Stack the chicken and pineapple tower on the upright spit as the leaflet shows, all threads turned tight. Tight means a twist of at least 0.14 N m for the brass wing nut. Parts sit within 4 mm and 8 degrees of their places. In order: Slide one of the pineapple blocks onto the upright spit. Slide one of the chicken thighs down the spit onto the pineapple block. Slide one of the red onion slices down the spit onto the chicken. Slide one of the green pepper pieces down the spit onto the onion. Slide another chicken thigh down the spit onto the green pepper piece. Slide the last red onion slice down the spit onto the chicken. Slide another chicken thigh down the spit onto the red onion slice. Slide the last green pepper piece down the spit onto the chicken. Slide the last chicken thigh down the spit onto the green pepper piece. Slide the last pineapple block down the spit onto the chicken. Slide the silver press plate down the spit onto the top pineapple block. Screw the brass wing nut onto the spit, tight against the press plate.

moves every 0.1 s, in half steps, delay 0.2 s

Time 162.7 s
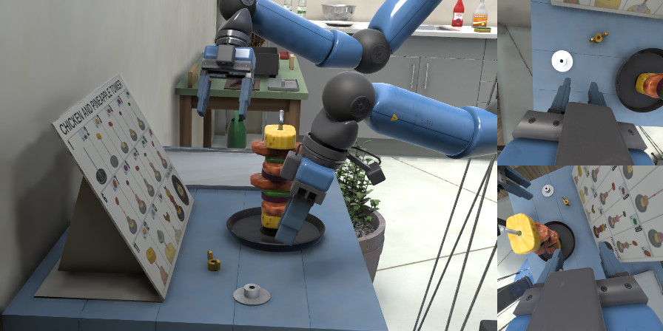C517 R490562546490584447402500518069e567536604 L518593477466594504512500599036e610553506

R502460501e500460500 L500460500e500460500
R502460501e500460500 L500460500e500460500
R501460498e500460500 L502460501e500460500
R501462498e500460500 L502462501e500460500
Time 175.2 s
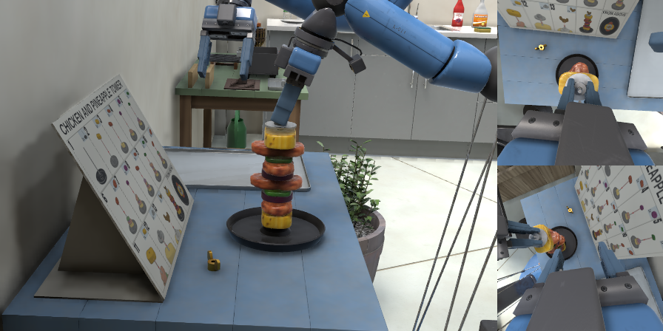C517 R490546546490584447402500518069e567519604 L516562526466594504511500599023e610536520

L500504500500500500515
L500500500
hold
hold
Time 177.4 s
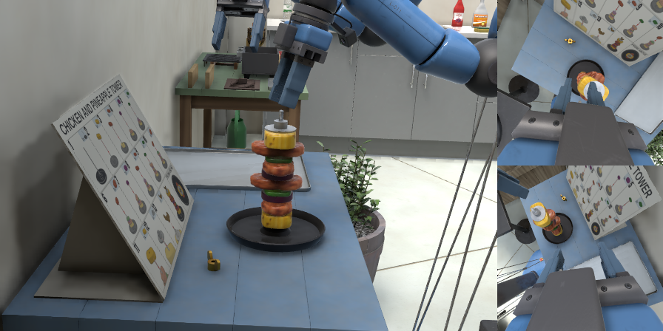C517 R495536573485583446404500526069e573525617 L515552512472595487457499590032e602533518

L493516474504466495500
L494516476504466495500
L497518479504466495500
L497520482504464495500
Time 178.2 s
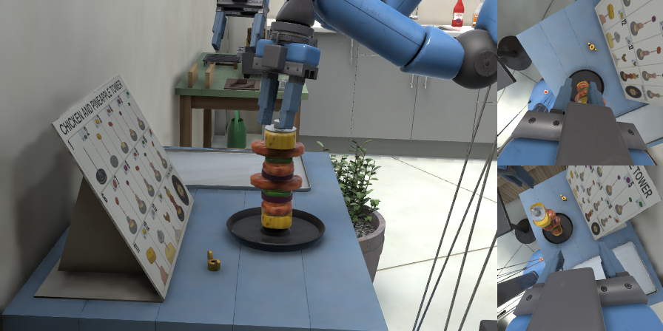C517 R495536573485583446404500526069e573525617 L513559502488598482417500555032e595530516

L502524491507466498500
L502524494507466498500
L502524494507466498500
L504524495508464499500
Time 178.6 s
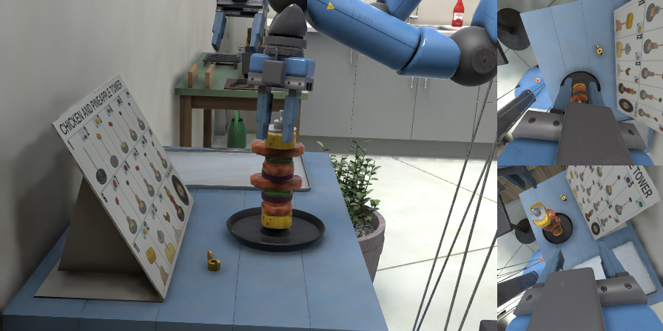C517 R494536573485583446404500526069e573525617 L513565499495599485405500532032e593528514

L503524497508464499500
L503524497508466499500
L504522495508466499500
L504522495508466499500
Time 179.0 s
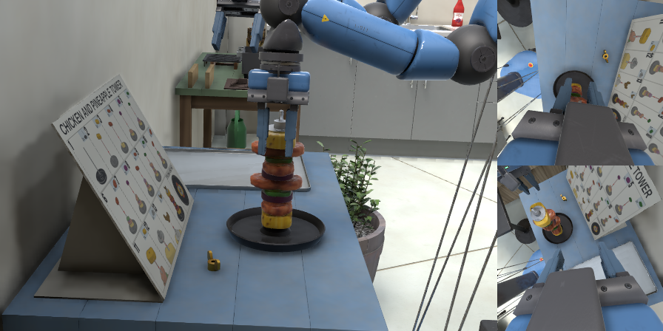C517 R495536573485583446404500526069e573525617 L514570498499599490400500505032e592528513

L501520496509466502500
L502518494507466504500
L501516493506468502500
L500514494504474501500
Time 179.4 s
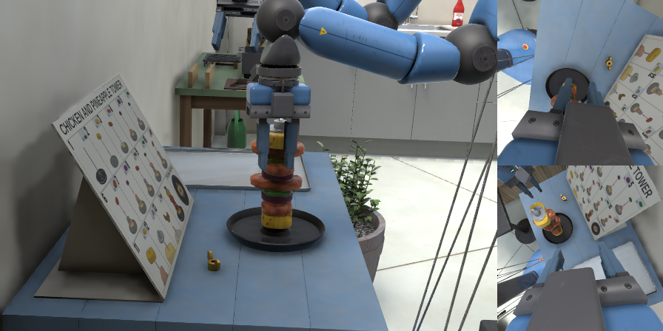C517 R494536573485583446404500526069e573525617 L514575497501600496402500479032e592528511

L500508494504480501500
L500504494502486501500
L500502497
hold
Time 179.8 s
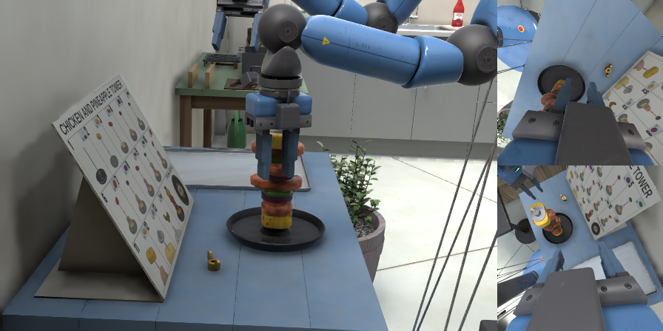C517 R495536573485583446404500526069e573525617 L514578496500600500408500461032e592528510

hold
hold
B503501500
B509501500
B517502500
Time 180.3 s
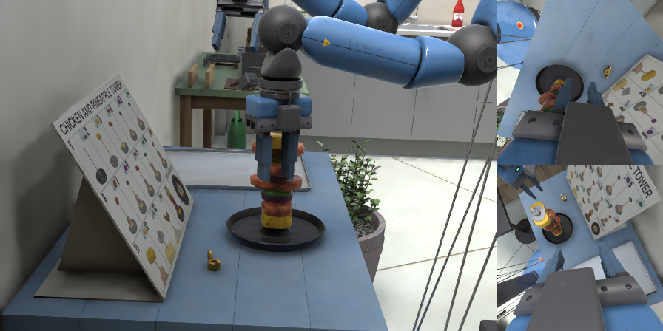C517 R495536573485583446404500526069e572525616 L514578496500600500409500460032e592528510

B522503500
L493504499501500498500 B526504500
B528505500
B528505500
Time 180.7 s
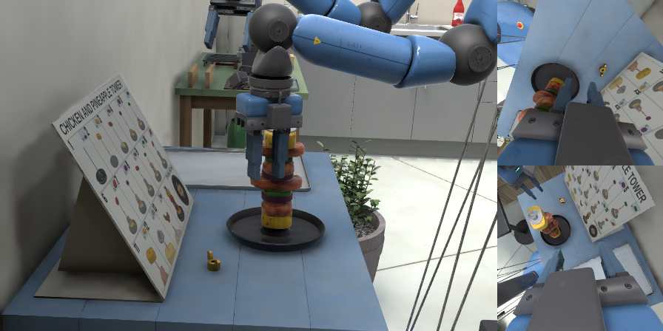C517 R488536571485583446404500526069e564525614 L507578494500600500408500460032e583528507

B526504500
B523503501
B519503501
B514502500
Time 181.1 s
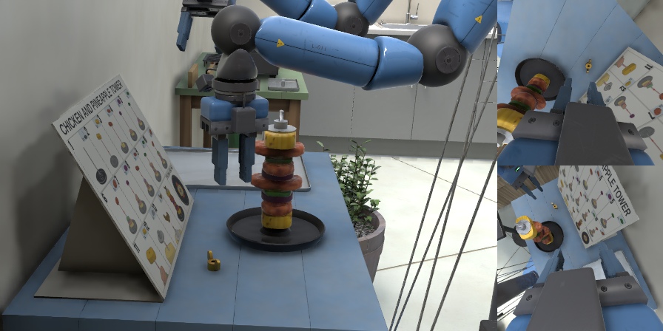C517 R475536567486583446404500526069e552525610 L494578490500600500409500460032e572528504

B507501499
L503498500
hold
hold
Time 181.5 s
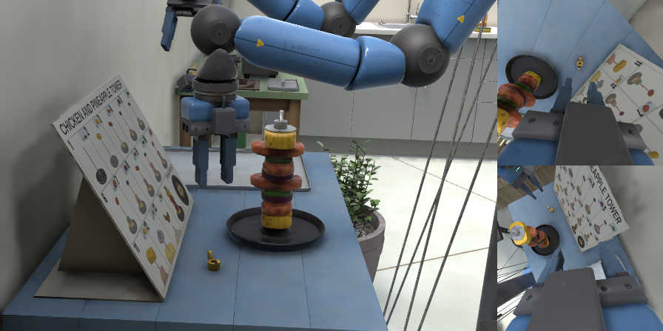C517 R470537566486583446404500526069e548525609 L489578488501600500409501460032e568528503

hold
hold
hold
hold
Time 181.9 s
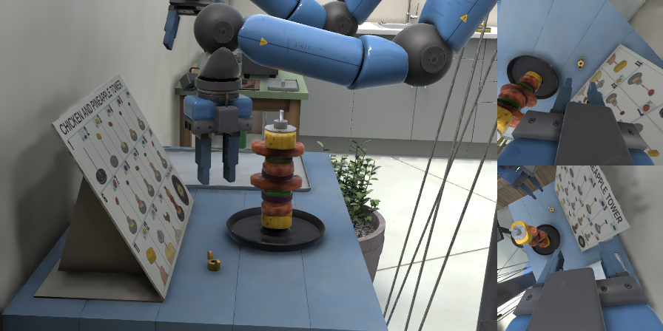C517 R471536566485583446404500526069e549525609 L491578488500600500409500460032e568528503

hold
hold
hold
hold
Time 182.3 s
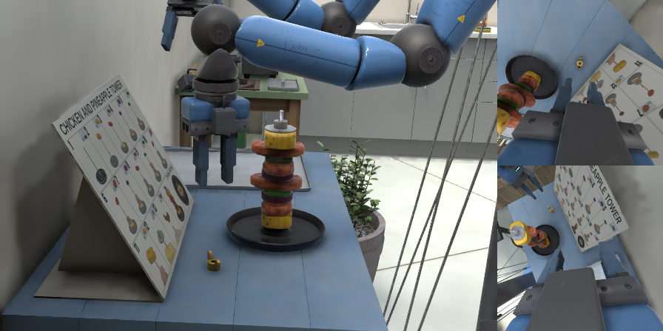C517 R470536566486583446404500526069e549525609 L490578488500600500409500460032e568528503

hold
hold
hold
hold
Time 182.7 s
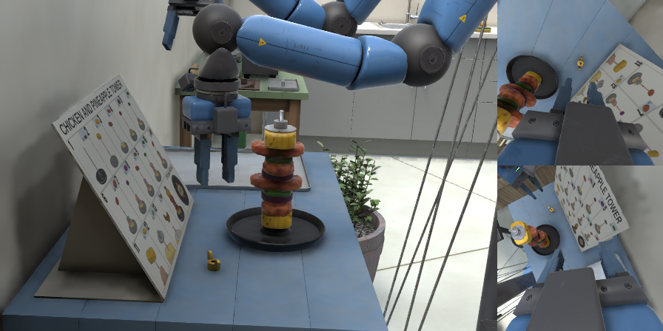C517 R471536566485583446404500526069e549525609 L490578488500600500409500460032e568528503

hold
hold
L500516500
L500538500
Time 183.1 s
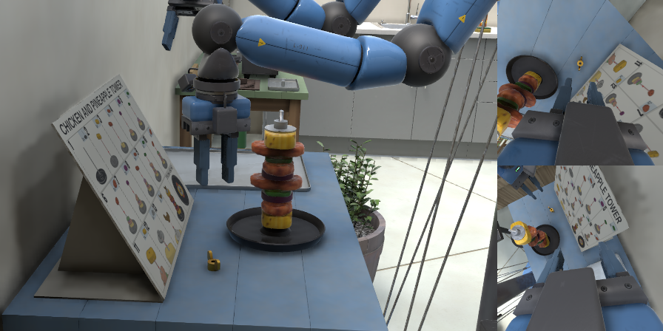C517 R471536566485583446404500526069e549525609 L490578488500600500409500460032e568528503

L502560501
L500574503
L500576503
L502568501
